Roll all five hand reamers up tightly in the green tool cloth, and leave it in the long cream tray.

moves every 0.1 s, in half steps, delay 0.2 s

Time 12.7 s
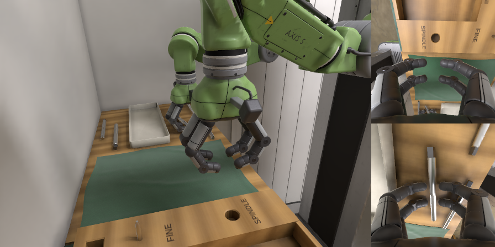C523 R502578418500600500592500540020t518482631i518518631m482518630r482482630e568523458 L516554330500600500402500479022t518519631i518481630m482481630r482519630e582515361

Rt500505500i500495500m500495500r500505500
Rt500505500i500495500
Rt500504500i500495500m500495500r500505500
Rt500503500i500495500m500495500r500505500
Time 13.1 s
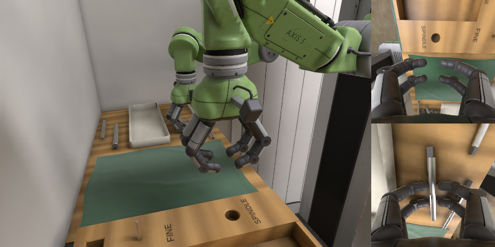C523 R502578418500600500592500540016t518484631i518516631m482516630r482484630e568523458 L516554330500600500402500479022t518519631i518481630m482481630r482519630e582515361

Rt500498500i500499500m500499500r500501500
Rt500500499i500497498m500497498r500503498
Rt500503497i500494496m500494496r500506496
Rt500505497i500492495m500492495r500508495
hold
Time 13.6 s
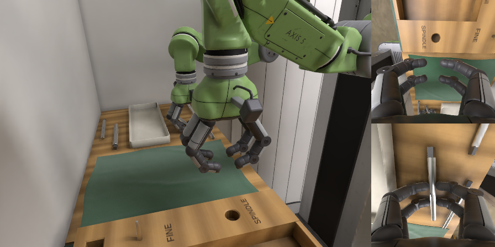C523 R502578418500600500592500540011t518486631i518512631m482512631r482487631e568523458 L516554330500600500402500479022t518519631i518481630m482481630r482519630e582515361

hold
R501486502i500494497
R502472499499500498500
R501452497
